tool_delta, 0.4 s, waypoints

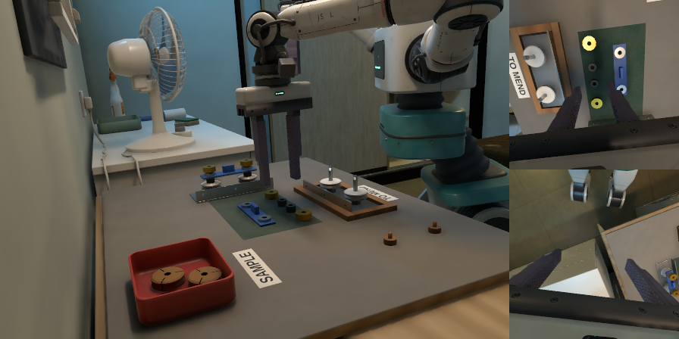R 111 20 1179, 0 100 0, -16 0 -99, 128. L 32 200 739, 1 100 0, -92 1 -38, 51. Base. Camera 273, -2 24 97, 100 8 0

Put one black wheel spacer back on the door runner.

R500500500 L500501506499499503500 B500500500
